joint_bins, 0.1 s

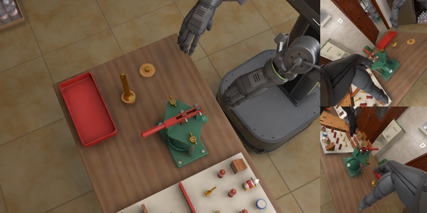R joints 124 41 -106 120 82 -64 64, 473 -70 281, 0 0 -100, 94 34 0, 81, tips 13 -10 103, 18 89 104, 3 90 105, -11 90 102, -24 88 86. L joints 127 51 -110 123 85 -63 55, 473 130 281, 0 0 -100, -94 34 0, 81, tips 13 10 103, 18 -89 104, 3 -90 105, -11 -90 102, -24 -88 86. Torso joints 644. Base. Camera 858 362 1148, -19 -34 -92, -84 54 -3

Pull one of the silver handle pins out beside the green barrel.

128 128 128 128 128 128 128 255 128 128 128 128 128 128 128 128 128 128 128 128 128 128 128 128 128 128 128 128 128 128 255 128 128 128 128 128 128 128 128 128 128 128 128 128 128 128 128 146 142 124
